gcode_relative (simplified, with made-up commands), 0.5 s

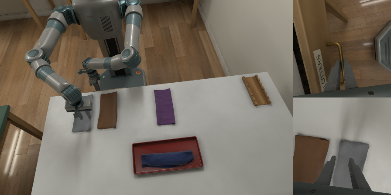R 758 -125 952, 0 -9 -100, -2 -100 9, 38. L 456 -107 757, 26 0 -97, -97 0 -26, 10. Base. Camera 1259 242 1934, -51 1 -86, 11 99 -6

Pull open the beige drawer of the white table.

T2 G91 G1 X-39.7 Y0.0 Z0.1 A0.2 B1.6 C0.1 S4.9
